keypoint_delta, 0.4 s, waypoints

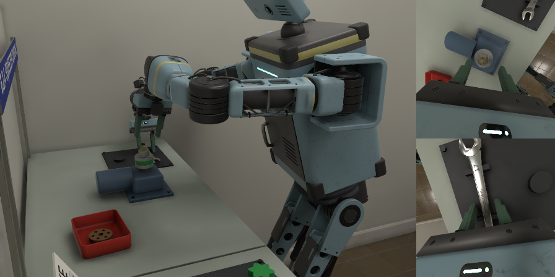R -240 545 1523, 11 95 -29, -93 0 -37, 40. L -188 381 1223, -21 98 8, 85 14 51, 60. Base. Camera 570, 0 31 95, 100 0 0

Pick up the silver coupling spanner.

R500500500500499500500499500 L527497498441482542509501479 B500500500
